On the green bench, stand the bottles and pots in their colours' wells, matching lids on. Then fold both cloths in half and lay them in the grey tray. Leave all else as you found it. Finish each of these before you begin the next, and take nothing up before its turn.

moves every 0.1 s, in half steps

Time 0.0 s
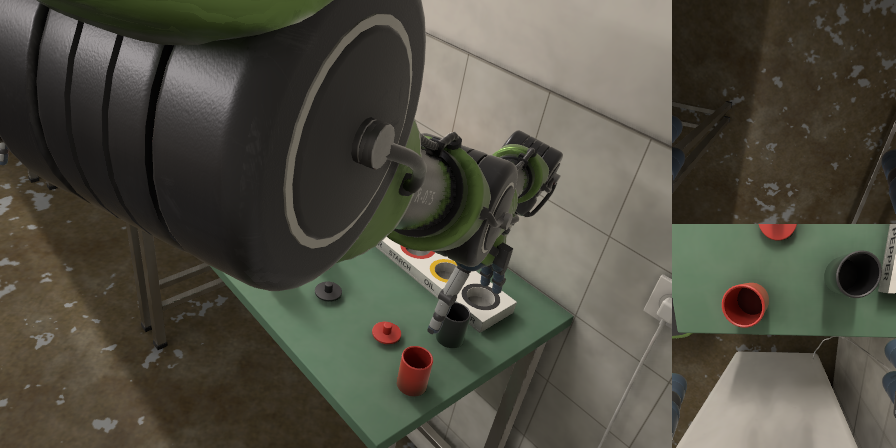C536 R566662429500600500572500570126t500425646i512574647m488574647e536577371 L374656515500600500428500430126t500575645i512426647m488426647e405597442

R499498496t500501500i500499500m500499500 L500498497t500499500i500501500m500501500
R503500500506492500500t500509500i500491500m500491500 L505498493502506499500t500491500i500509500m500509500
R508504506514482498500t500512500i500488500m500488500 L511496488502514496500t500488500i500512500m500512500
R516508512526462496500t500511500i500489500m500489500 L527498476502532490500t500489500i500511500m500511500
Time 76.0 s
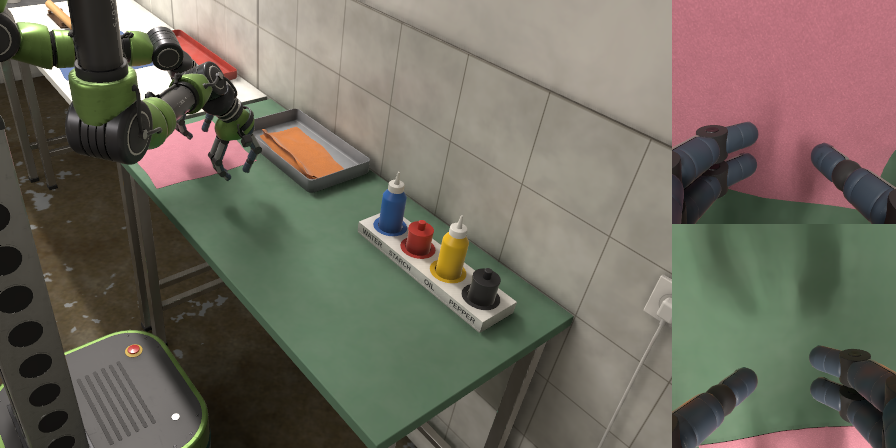C536 R458690562499600500416500446034t500474645i512525647m488524646e422617472 L427690607499600500573501568035t500527646i512475646m488475647e340615555

B491559501
B491558502
B492552502
R505500493 L503498495 B494542501
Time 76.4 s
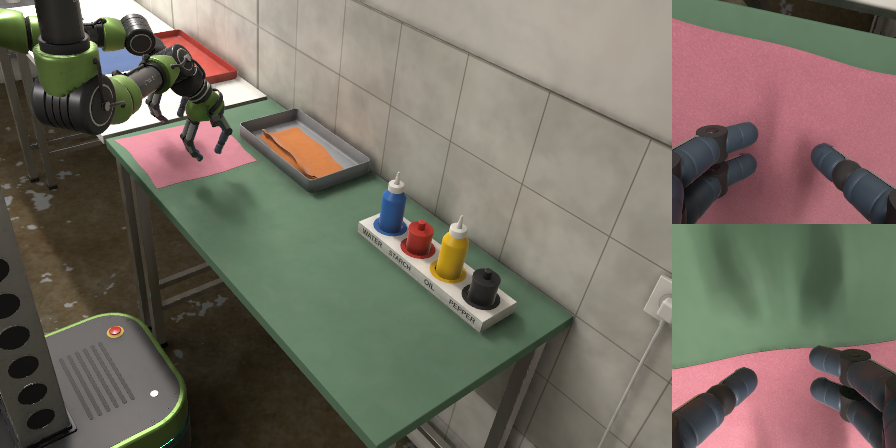C536 R439690581500600499416500446034t500474645i512525647m488524646e405617489 L408690625500600499573501568035t500527646i512475646m488475647e322616572

B496530500
B498516500
hold
hold
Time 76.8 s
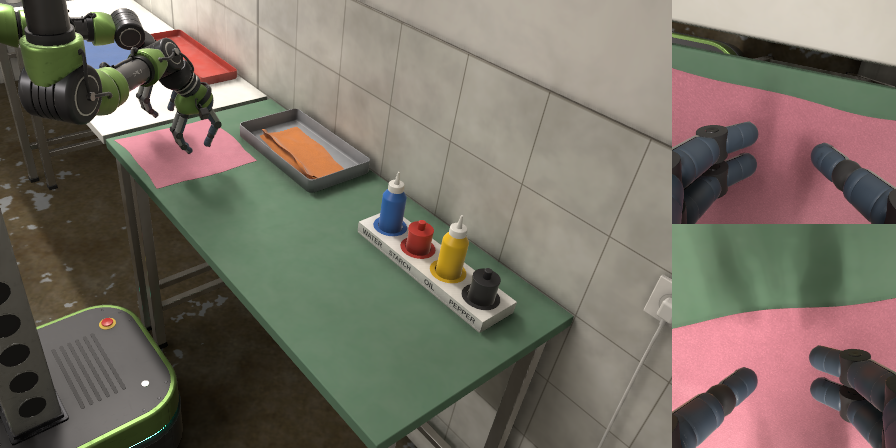C536 R433690587500600500416500446034t500474645i512525647m488524646e398617494 L402690631500600499573501568035t500527646i512475646m488475647e316616578

hold
hold
hold
hold
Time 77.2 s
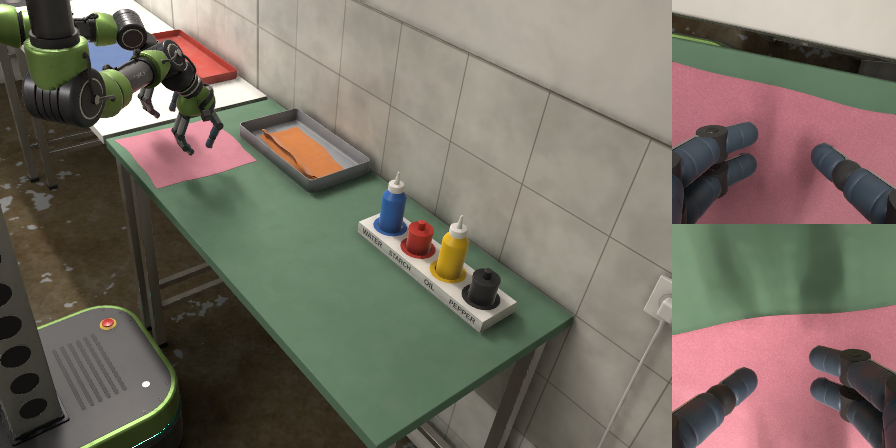C536 R435690586500600500416500446034t500474645i512525647m488524646e399617494 L403690630499600500573501568035t500527646i512475646m488475647e317616578

hold
hold
hold
R502504496t500499501i500501500m500502501 L502502496m500499500
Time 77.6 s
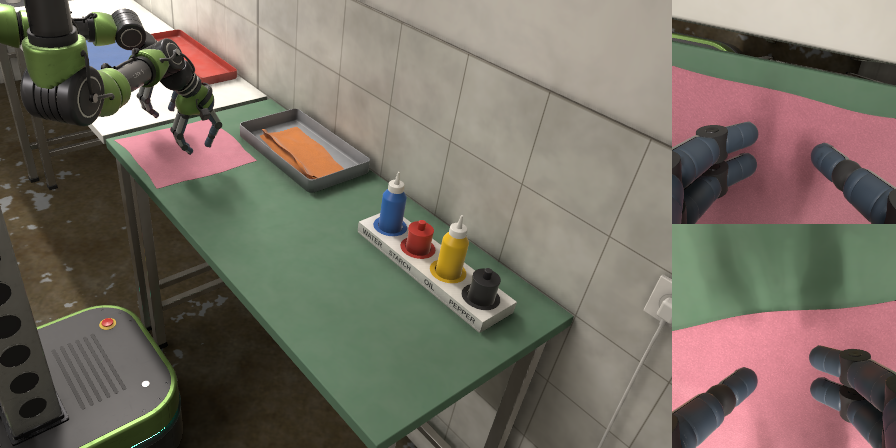C536 R434690586500600500416500446034t500474645i512525647m488524646e399617494 L403690630500600500573501568035t500527646i512475646m488475647e316615578

R503526495t500491501i500510500m500510501 L503526495500502500500t500509500i500491500m500491500
R505552493500502500500t500482500i500518500m500518500 L505552493t500517500i500483500m500482500
R505570493t500480500i500520500m500520500 L503570492500504500500t500520500i500480500m500480500
R505572496500502500500 L503570495i500485500
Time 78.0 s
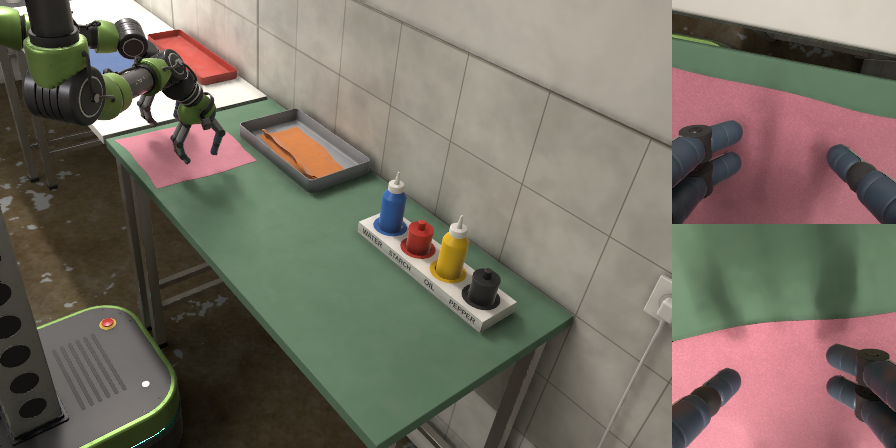C536 R435696585500600500416500446057t500462646i512536647m488536647e399617496 L404696629499600500574501568056t500537646i512465647m488464647e318616579

R503558497 L502556496
R500540497 L500538497
R499520498 L499520496
L497508497
